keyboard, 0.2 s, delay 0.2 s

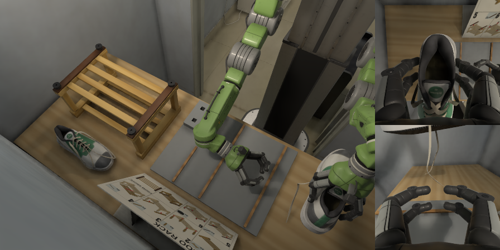R 227 914 302, 80 24 -54, -56 0 -83, 22, tips 18 -19 130, 18 19 130, -18 19 131, -18 -19 131. L 344 743 172, -18 94 -29, -83 1 56, 63, tips 18 39 146, 18 -40 146, -18 -47 147, -18 41 147. Base. Camera 1024, -4 87 49, 100 4 0

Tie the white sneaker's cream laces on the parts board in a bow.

L> x15
